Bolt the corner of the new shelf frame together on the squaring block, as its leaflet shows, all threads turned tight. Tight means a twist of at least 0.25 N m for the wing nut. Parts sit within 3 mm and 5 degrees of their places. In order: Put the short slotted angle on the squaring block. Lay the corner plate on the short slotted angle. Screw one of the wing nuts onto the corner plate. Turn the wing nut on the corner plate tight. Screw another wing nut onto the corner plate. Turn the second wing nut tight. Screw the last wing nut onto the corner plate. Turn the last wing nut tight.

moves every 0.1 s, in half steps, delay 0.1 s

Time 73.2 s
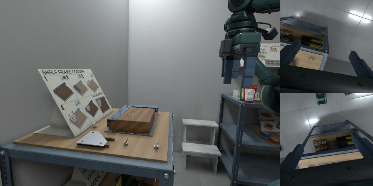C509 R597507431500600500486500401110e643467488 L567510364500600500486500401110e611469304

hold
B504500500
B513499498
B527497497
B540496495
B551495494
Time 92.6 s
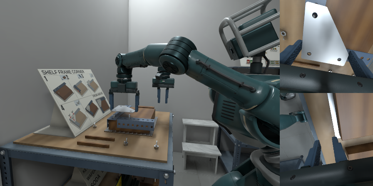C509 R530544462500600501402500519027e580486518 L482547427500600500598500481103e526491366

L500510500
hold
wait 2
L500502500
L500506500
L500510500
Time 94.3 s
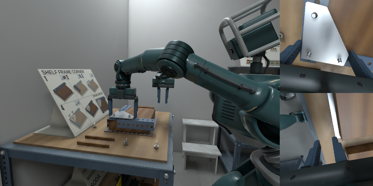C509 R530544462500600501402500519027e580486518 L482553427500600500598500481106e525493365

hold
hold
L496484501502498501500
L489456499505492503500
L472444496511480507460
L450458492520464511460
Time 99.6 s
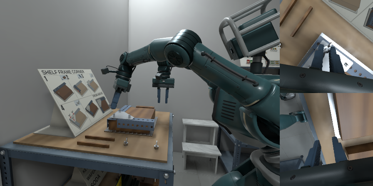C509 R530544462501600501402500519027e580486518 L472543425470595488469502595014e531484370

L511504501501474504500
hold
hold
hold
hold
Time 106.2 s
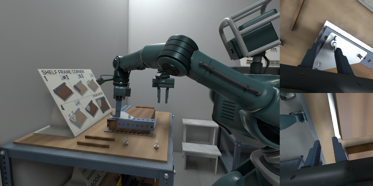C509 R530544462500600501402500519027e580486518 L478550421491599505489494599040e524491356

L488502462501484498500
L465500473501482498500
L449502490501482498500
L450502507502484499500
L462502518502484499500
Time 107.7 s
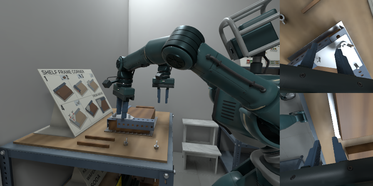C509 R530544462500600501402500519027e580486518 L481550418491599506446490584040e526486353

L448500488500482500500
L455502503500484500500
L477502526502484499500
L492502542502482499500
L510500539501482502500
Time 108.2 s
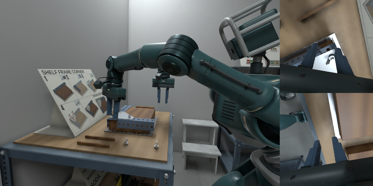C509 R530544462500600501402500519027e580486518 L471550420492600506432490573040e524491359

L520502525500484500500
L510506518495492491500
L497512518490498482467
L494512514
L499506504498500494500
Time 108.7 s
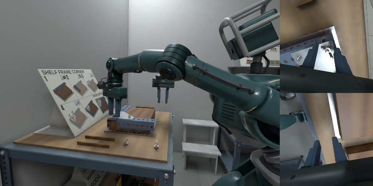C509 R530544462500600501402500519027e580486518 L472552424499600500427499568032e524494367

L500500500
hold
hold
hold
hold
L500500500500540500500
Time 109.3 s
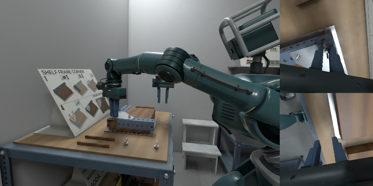C509 R530544462500600501402500519027e580486518 L473552425500600501427500568014e524496369

L500500500500580500500
L500500500500600500500
L500500500500600500500
L500500500500600500500
L500500500500600500500
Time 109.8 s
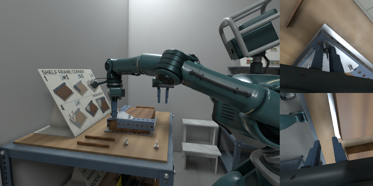C509 R530544462500600501402500519027e580486518 L473552425500600500482500598014e523498369

L500500500500594500500
L500500500500588500500
L500500500500576500500
L500500500500566500500
L500500500500560500500
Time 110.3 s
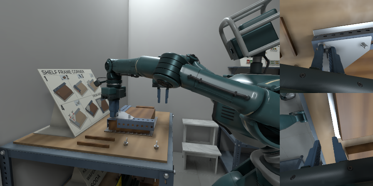C509 R530544462500600501402500519027e580486518 L473552425500600500558500581014e522500368

L500500500500554500500e502498499
L500500500500536500500
hold
L500500500500506500500
hold
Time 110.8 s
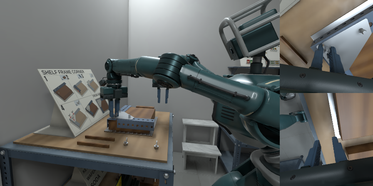C509 R530544462500600501402500519027e580486518 L473552425500600500583500556014e522500368

L500500500500504500517
hold
hold
hold
L499496498500502500495
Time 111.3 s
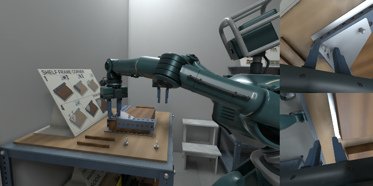C509 R530544462500600501402500519027e580486518 L473552425500600500584500555031e522500368

L501474489500504500500
R498500492 L503452474500506500500
R492500452 L505454446500512500500
R482500407 L504468415500520500500
R477500384e433468418 L507488393500526500500
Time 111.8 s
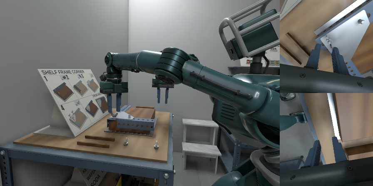C509 R530544459500600501402500519027e578485516 L473545419499600500586500550026e522496362

R477500382e437472410 L509496384500528500500
R479500383e441478407 L510500382499530498500
R479500381e444486404 L510500382499530498500
R477500382e451492400 L508500383499530498500
R477500384e456500396 L510500382499530498500
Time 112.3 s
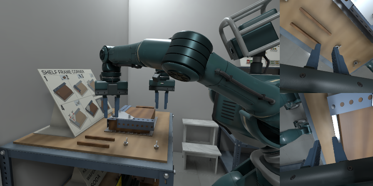C509 R524544428501600501402500519027e561479492 L475544390499600501596500527026e524493332

R477500384e462504395 L510500380500530500500
R477502384e469510392 L508500383500530500500
R479512389498500501500e475518397 L508500383498528499500
R480526399 L508500381498528499500
R483552417 L508500381500530500500
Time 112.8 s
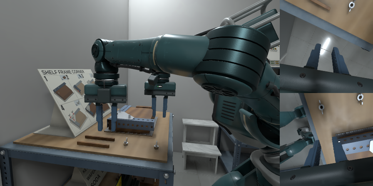C509 R518546395501600501402501519027e550483459 L478543356500600500600500497026e536498304

R487568437 L509502391500528500500e543518441
R492550467 L507500433499518498500
R495518489 L503498474
hold
R499500502 L501500502498500501500
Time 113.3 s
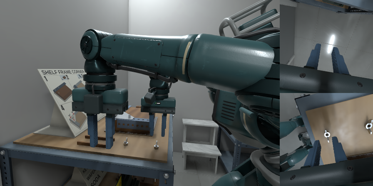C509 R516556384500600501402500519027e547488450 L479543337500600501598500481026e542501296

hold
hold
R498530501 L498500501
R498558499
R499562498
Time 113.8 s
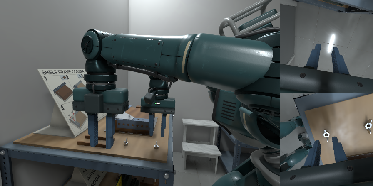C509 R515558384500600500402500519027e547489450 L479543337500600500598500481026e542501296

R500544500
R500524500
hold
R500500500
R500500500500500500480
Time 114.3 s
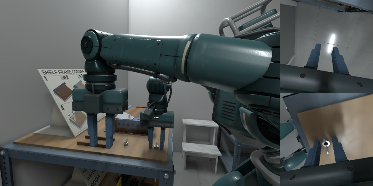C509 R515568384500600500402500519027e545493450 L479543337500600500598500481026e541501296

R500500500
hold
hold
hold
hold
R500458500
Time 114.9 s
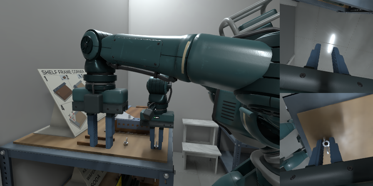C509 R515568384500600500402500519015e545494450 L479543337500600500598500481026e541501296

R500416500
R497398505
R492412515e519464509
R477434536
R463456557500502500500
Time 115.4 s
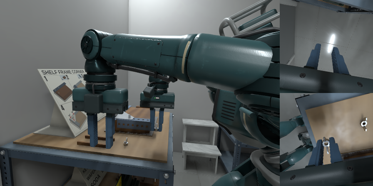C509 R514550385500600500402500519015e548486451 L479543337500600500598500481026e542501296

R449478580
R441492595
R437500603
R435500603500502500500
R435500601
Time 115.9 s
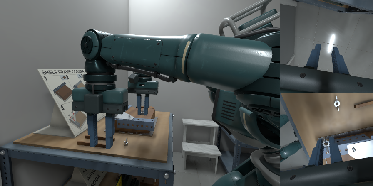C509 R501544406500600500402500520015e548486465 L479543337500600500598500481026e542501296

R435500601
R437500603501502502500e495514533
R436500601e495516526
R438502598e493522517
R442508593
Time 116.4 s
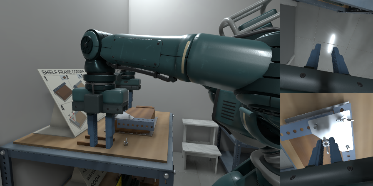C509 R485544433500600500402500522015e546491475 L479543337500600500598500481026e542500296

R464506559
R487502521
hold
hold
hold
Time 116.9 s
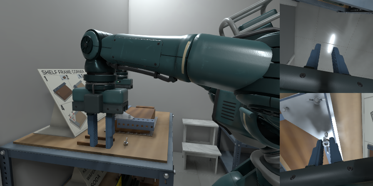C509 R477545446500600500402500522015e545495477 L479543337500600500598500481026e542501296

hold
hold
R499500496
hold
hold
hold
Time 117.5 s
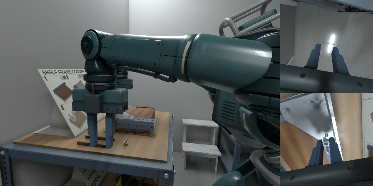C509 R477545445500600500402500522015e545495476 L479543337500600500598500481026e541501296

hold
R500504500
R498508499
R497512497
R497512497
R499512498
R499510498
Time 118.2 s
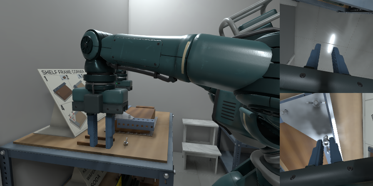C509 R476548445500600500402500522015e544496476 L479543337500600500598500481026e541501296

R500510500
R500512500
R500512500
R500512500
R500516500
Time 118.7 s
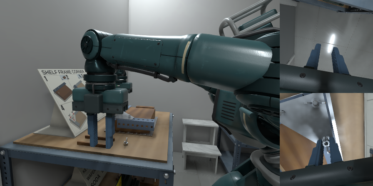C509 R476550445500600500402500522015e544497477 L479543337500600500598500481026e541501296

R500516500
R500508500
hold
hold
R499502498500546500500
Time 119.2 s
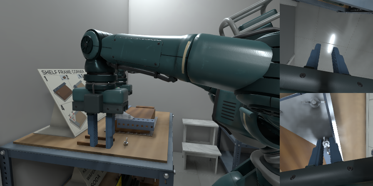C509 R476552445500600500402500522015e544498477 L479543337500600500598500481026e541501296

R499502498500592500500
R499502498500614500500
R499502498500608500525
R499502498500570500500
hold
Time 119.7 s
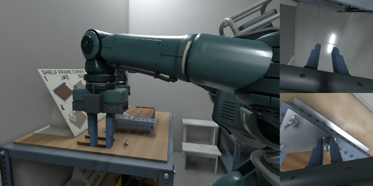C509 R476553444500600500449500586025e544496476 L479544337500600500598500481026e542501296

R501498502500504500500
R501498502
hold
R499498498
R504488493500502500500
R511480486
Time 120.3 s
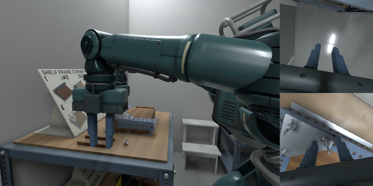C509 R476552445500600500451500587040e544496476 L479543337500600500598500481026e541501296

R521484494500494500500e509478508
R528494504500486500500e516476524
R537500505500484500500
R540502494499484498500
R526500475499484498500
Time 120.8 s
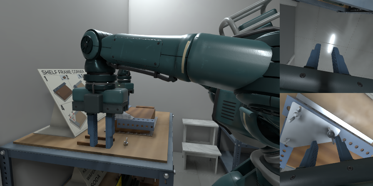C509 R482550444500600501445499583040e548491480 L479543337500600500598500481026e541500296

R509500460499482498500
R481500458500482500500
R461500468500482500500
R453502483500484500500
R458502498498484501500
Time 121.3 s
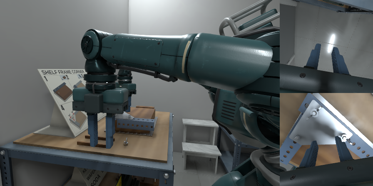C509 R482550436501600501433500574040e546493475 L479543337500600500598500481026e542500296

R472502523499482502500
R486500544501482502500
R513500550501484502500
R537500545500484500500
R550500533500484500500
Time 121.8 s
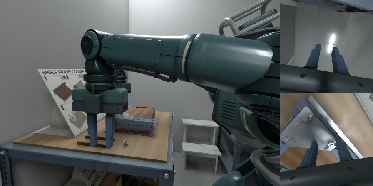C509 R478550443500600500421500562040e546495479 L479544337500600500598500481026e541500296

R548500515500484500500
R536500487502482499500
R524500468501482498500e503488489
R499500454499484498500
R474500456500484500500
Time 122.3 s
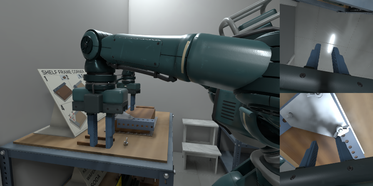C509 R486550443500600501413500550040e549491485 L479543337500600500598500481026e541500296

R461502468500482500500
R459502483500482500500
R466502512500484500500
R473500535499484502500
R495500552499484502500
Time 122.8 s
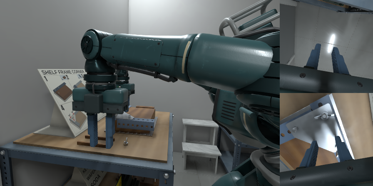C509 R479550438501600501407501536039e544496474 L479543337500600500598500481026e542501296

R517500556500484500500
R533500548502484499500
R539500532500484500500
R538500501500482500500
R533500478500482500500
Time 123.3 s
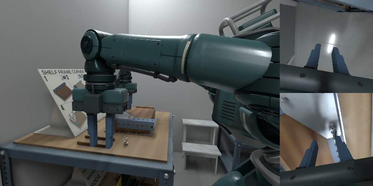C509 R483550449500600500402500522040e548494486 L479543337500600500598500481026e541501296

R514500456500484500500
R493500450500484500500
R476502455499482498500
R468500470499482498500
R464500498500484500500
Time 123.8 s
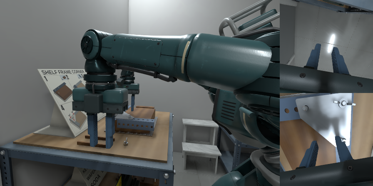C509 R484550440500600501400500507040e547495482 L479543337500600500598500481026e541501296

R463500522499484502500
R476502545499482502500
R497502559500482500500
R514500559502484499500e520488546
R526500544501486502500
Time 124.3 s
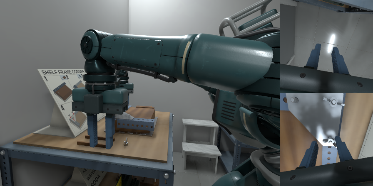C509 R479551446501600500400501490040e545498481 L479544337500600500598500481026e542501296

R536500516501484502500
R539500492502484499500
R527500465501482498500
R510500451499484498500
R495502449499484498500
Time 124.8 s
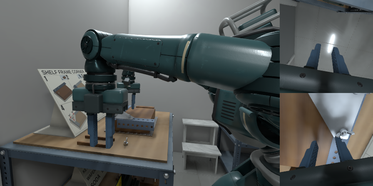C509 R486551447500600501403500475040e548495488 L479543337500600500598500481026e541500296

R481502460500482500500
R466502485500482500500
R457500505498482501500
R467500521498482501500
R483502528500484500500
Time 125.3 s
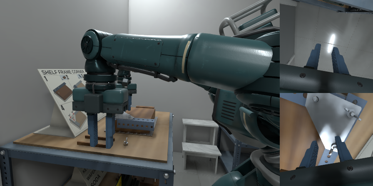C509 R480551442501600501408501461040e545498480 L479543337500600500598500481026e542500296

R487510519
R482518503501498502468
R486516496
hold
hold
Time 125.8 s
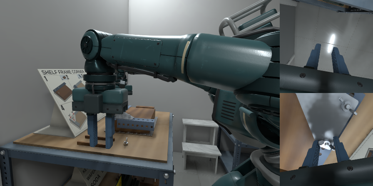C509 R476553444500600501411501455028e543501479 L479544337500600500598500481026e541500296

hold
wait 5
R499498502
hold
hold
R499498502500540500500
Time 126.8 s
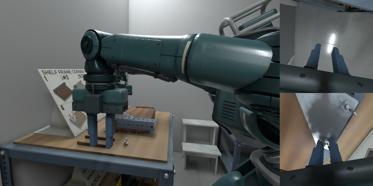C509 R476553444500600500411500454014e543501479 L479543337500600500598500481026e542500296

R499500502500582500500
R499500502500600500500
R501500502500600500500e503486495
R501500502500602500500
R501500502499602498500
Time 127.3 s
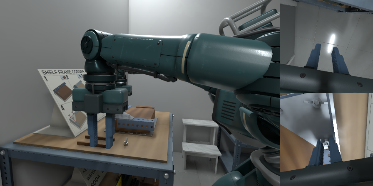C509 R476553444500600500406500534014e544498478 L479544337500600500598500481026e542500296

R500500500501596498500
R500500500501588498500
R500500500500576500500
R500500500500566500500
R500500500500560500500
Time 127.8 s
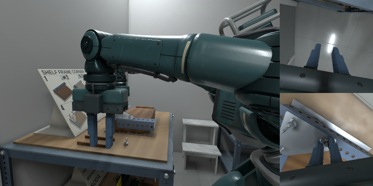C509 R476553445500600500453500588015e544497477 L479543337500600500598500481026e541500296

R500500500500554500500
R500500500500536500500
hold
hold
hold
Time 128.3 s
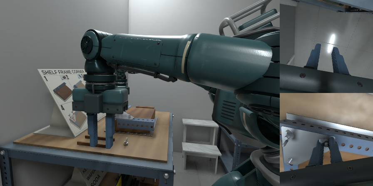C509 R476553445500600501476499597015e544496476 L479543337500600500598500481026e542500296

R500500500500504500517
hold
hold
hold
hold
hold
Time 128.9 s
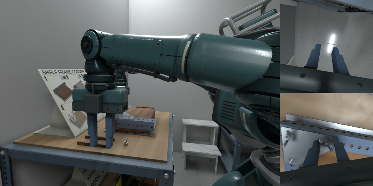C509 R476553445500600501478499597032e544496476 L479543337500600500598500481026e542500296

R505484503500500500540e506486498
R514458511500500500540e514472506
R532444524500500500540e526460530 L505500524
R553454543500500500534e541456561 L515498569
R570470558e557458583 L519500605
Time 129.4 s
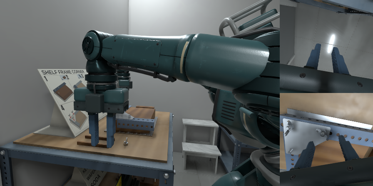C509 R481545448500600501478499598059e547491479 L480544341500600500598500481026e541500297

R584480571e566464595 L522500615
R592486575e575472596 L522500613
R593488574e582480590 L522500613
R592486575e584488583 L520506609
R592486577e587498580 L518518601
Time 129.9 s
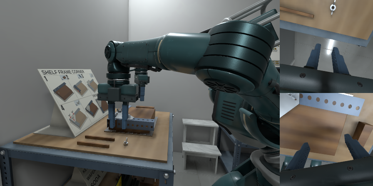C509 R503540466499600500478499598080e566482503 L485544370500600500598500481026e533495310

R592486577e590508575 L516538587
R592488577e592516570 L513564571
R572490558e574518551 L508562548
R538496528e537510524 L504534522
hold
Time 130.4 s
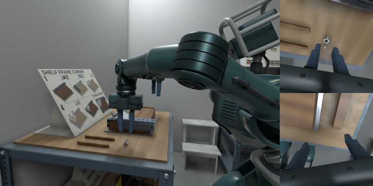C509 R524537484499600500478500598080e588484521 L489556389500600500598500481026e526496323

hold
hold
hold
L498530501
L498558501
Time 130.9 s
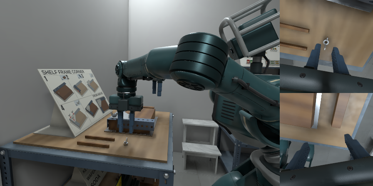C509 R524537484500600500478500598080e589485522 L489557389500600500598500481026e526497323

L498562499
L499544498
L500524500
hold
hold
